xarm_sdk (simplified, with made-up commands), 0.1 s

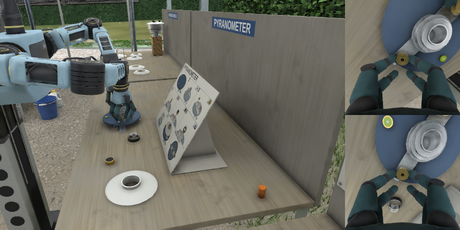R 400 -32 53, -3 6 -100, 84 53 1, 23, tips 18 -20 131, 19 19 132, -19 17 131, -19 -18 131. L 378 125 52, 5 -6 -100, -71 -71 1, 22, tips 19 18 131, 19 -19 132, -19 -17 131, -19 16 131. Base. Camera 436 -1040 498, 16 90 -41, 98 -19 -3
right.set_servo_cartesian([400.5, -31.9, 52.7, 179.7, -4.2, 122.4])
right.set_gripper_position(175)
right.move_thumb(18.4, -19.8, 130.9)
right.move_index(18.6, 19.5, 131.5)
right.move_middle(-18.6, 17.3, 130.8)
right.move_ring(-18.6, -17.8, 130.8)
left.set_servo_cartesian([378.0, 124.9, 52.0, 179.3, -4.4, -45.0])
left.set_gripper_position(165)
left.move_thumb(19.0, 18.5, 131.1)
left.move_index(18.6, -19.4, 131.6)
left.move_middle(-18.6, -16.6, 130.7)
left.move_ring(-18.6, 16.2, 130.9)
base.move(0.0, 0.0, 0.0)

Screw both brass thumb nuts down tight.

right.set_servo_cartesian([390.1, -35.1, 50.5, 180.1, -9.6, 87.9])
right.set_gripper_position(34)
right.move_thumb(18.5, -6.5, 125.8)
right.move_index(18.6, -2.9, 121.9)
right.move_middle(-18.6, -2.2, 122.1)
right.move_ring(-18.6, 2.2, 122.1)
left.set_servo_cartesian([388.8, 130.8, 50.1, 179.8, -9.8, -83.0])
left.set_gripper_position(32)
left.move_thumb(18.5, 5.9, 125.6)
left.move_index(18.6, 2.2, 122.0)
left.move_middle(-18.6, 1.1, 122.6)
left.move_ring(-18.6, -2.5, 122.3)
base.move(0.0, -0.1, 0.0)
